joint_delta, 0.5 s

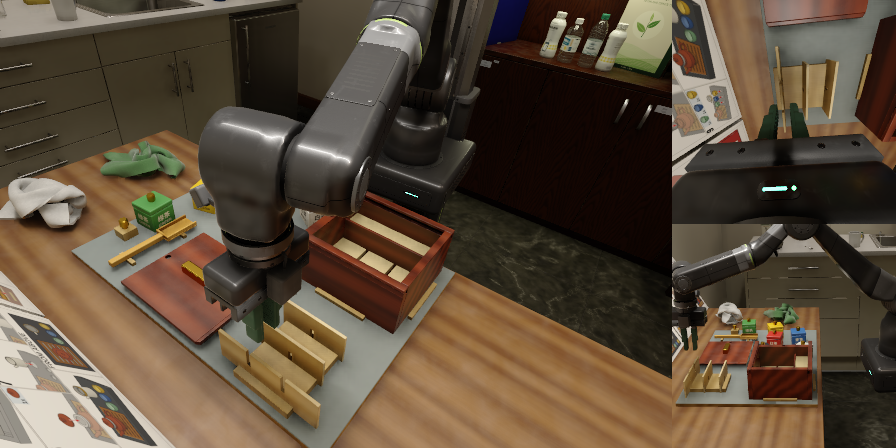R joints -11 59 47 0 74 106, 738 69 143, 0 0 -100, -100 9 0, 16. Torso joints 486. Base. Camera 974 274 539, -70 -36 -61, -51 86 8

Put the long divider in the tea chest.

R497528505500467502500 B500500500
